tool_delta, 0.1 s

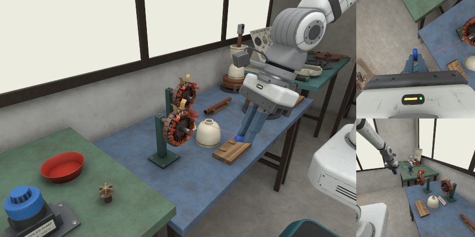R 143 265 420, -33 94 -11, -32 0 95, 11. Base. Camera 1267, -1 47 88, 100 2 0

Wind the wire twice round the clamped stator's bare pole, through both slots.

R446520517498500505490 B500500500
